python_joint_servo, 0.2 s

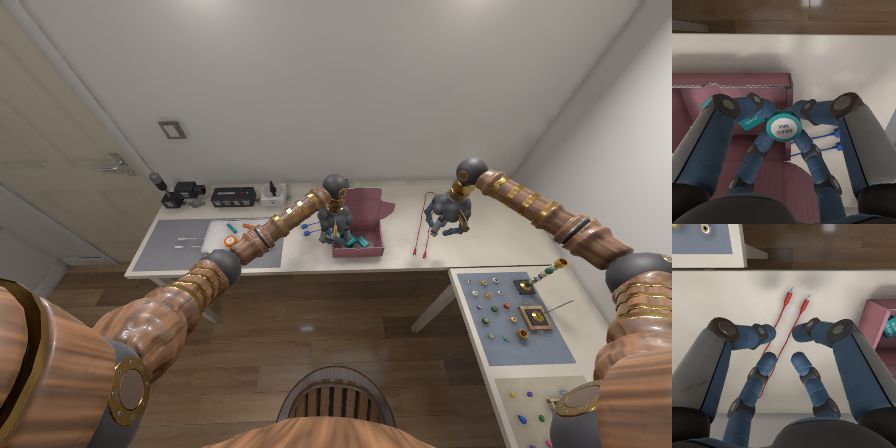R joints 57 68 -95 92 68 -86 -14, 698 -352 184, 0 0 -100, 63 78 0, 35, tips 0 -28 179, 27 0 179, 0 27 179, -27 0 179. L joints 25 42 -70 85 39 -100 8, 678 53 110, -1 1 -100, -78 62 1, 38, tips 0 28 178, 28 0 178, 1 -30 178, -30 0 178. Torso joints 567. Base. Camera 113 4 943, 60 5 -80, 8 -100 0
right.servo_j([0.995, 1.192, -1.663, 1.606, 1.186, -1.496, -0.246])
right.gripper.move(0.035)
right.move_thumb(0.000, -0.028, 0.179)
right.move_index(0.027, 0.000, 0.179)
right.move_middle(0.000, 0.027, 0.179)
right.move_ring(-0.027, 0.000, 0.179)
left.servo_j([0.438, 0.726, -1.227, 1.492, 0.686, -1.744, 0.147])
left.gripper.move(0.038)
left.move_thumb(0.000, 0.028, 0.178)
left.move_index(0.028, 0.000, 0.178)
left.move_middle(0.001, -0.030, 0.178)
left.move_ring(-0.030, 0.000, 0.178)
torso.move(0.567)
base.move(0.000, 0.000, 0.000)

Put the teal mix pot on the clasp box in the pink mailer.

right.servo_j([0.996, 1.192, -1.663, 1.608, 1.186, -1.496, -0.245])
left.servo_j([0.303, 0.765, -1.181, 1.392, 0.704, -1.702, 0.187])
left.gripper.move(0.024)
left.move_thumb(0.000, 0.021, 0.175)
left.move_index(0.018, 0.000, 0.174)
left.move_middle(0.001, -0.019, 0.173)
left.move_ring(-0.019, 0.000, 0.174)
